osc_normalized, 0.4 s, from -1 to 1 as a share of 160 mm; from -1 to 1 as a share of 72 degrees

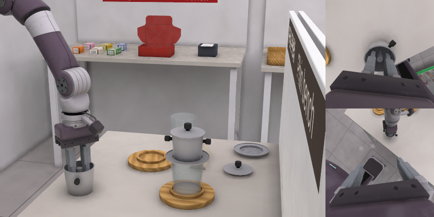R 310 -120 329, 27 34 -90, 73 -69 -5, 94. L 507 -23 57, 0 1 -100, -73 -68 -1, 26. Base. Camera 902 -1002 521, -18 94 -28, 98 18 0

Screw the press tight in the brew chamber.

[0.000, 0.000, 0.000, 0.000, 0.000, 0.000, -1.00, 0.002, 0.000, 0.002, -0.007, 0.000, 0.009, 1.00, 0.000, 0.000, 0.000]
